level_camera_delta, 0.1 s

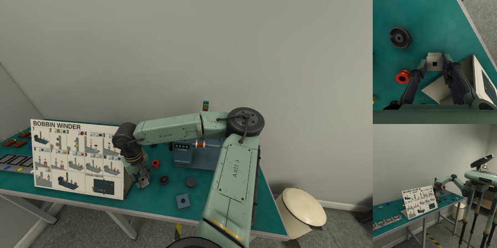R -194 513 305, 0 100 0, -76 0 -65, 35. Base. Camera 552, 0 58 81, 100 0 0

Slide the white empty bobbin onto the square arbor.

R502471500500500500495 B500500500
